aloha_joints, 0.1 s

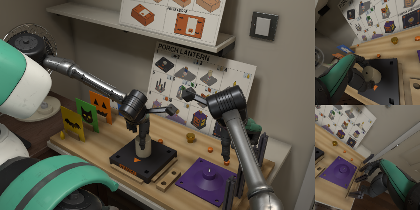R joints 77 75 -54 120 -112 81 -135, 493 -292 1045, -1 1 -100, 100 -6 -1, 40, tips 15 19 124, 24 74 125, 6 74 125, -10 40 66, -22 39 60. L joints 112 14 -109 99 69 -91 120, 504 8 938, 0 0 -100, -82 -57 0, 44, tips 15 -18 124, 24 -76 126, 6 -76 125, -10 -40 60, -21 -39 54. Torso joints 242. Base. Camera -119 -508 1556, 69 51 -52, 59 -81 0
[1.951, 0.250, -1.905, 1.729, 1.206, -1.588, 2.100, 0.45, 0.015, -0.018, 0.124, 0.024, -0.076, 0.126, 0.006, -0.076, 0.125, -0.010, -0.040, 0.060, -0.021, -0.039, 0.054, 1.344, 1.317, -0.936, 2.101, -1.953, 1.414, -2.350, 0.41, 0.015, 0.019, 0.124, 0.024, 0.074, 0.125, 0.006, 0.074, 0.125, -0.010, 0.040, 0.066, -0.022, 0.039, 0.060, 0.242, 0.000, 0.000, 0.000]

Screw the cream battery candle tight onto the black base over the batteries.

[1.994, 0.416, -1.940, 1.895, 1.086, -1.298, 1.730, 0.30, 0.016, -0.034, 0.121, 0.023, -0.067, 0.124, 0.006, -0.067, 0.123, -0.010, -0.040, 0.058, -0.021, -0.039, 0.053, 1.349, 1.316, -0.933, 2.102, -1.951, 1.420, -2.351, 0.41, 0.015, 0.019, 0.124, 0.024, 0.074, 0.125, 0.006, 0.074, 0.125, -0.010, 0.040, 0.066, -0.021, 0.039, 0.060, 0.240, 0.000, 0.000, 0.000]
